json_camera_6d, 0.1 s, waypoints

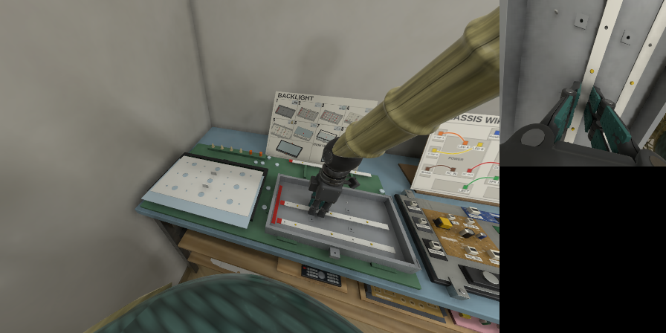R 226 141 561, 1 74 67, -28 65 -71, 17. Base. Head 30 42. Camera 521, 0 -74 -67
{"arm": {"position": [0.226, 0.141, 0.561], "rotation": [0.960, 0.183, -0.210, -0.279, 0.647, -0.710], "gripper": 0.017}, "base": [0.000, 0.000, 0.000], "head": [0.521, 0.733]}

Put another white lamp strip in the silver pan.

{"arm": {"position": [0.227, 0.142, 0.562], "rotation": [0.960, 0.189, -0.206, -0.280, 0.647, -0.709], "gripper": 0.010}, "base": [0.000, 0.000, 0.000], "head": [0.521, 0.733]}
